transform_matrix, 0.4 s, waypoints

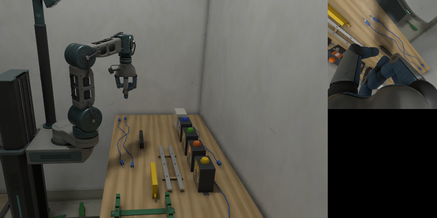R 347 85 357, 0 0 -100, 0 100 0, 30, tips 0 -24 158, -23 0 99, 0 25 158, 10 0 139. Base. Camera 373 -1263 770, 12 93 -34, 99 -11 4
matrix: -1.000 0.000 0.002 0.347 0.000 1.000 0.000 0.085 -0.002 0.000 -1.000 0.357; gripper: 0.030; thumb: 0.000 -0.024 0.158; index: -0.023 0.000 0.099; middle: 0.000 0.025 0.158; ring: 0.010 0.000 0.139
base: 0.000 0.000 0.000

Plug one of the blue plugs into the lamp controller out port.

matrix: -0.902 0.430 -0.039 0.350 0.430 0.903 0.022 0.077 0.045 0.003 -0.999 0.348; gripper: 0.029; middle: 0.000 0.024 0.158; ring: 0.011 0.000 0.137
